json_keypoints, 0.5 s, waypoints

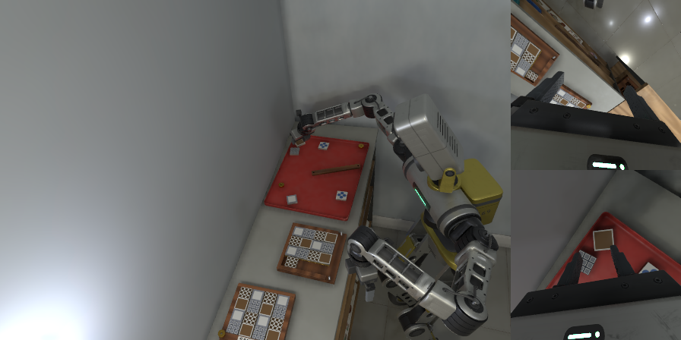R 366 -707 65, 15 -47 -87, -96 -30 0, 52. L 401 221 298, 0 0 -100, 0 100 0, 110. Base. Camera 649 830 1466, -2 -71 -71, -97 19 -16
{"right": {"points": [347.7, -650.3, 169.0, 399.9, -696.6, 65.0, 331.2, -717.9, 64.9]}, "left": {"points": [401.3, 221.3, 417.8, 401.4, 286.2, 297.8, 401.4, 156.2, 297.9]}, "base": [0.0, 0.0, 0.000]}

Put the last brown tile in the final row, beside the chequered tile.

{"right": {"points": [344.1, -678.2, 168.1, 390.8, -730.0, 64.1, 320.2, -743.7, 64.1]}, "left": {"points": [401.2, 221.5, 417.9, 401.2, 286.4, 297.9, 401.3, 156.4, 297.9]}, "base": [-0.3, 0.0, 0.000]}
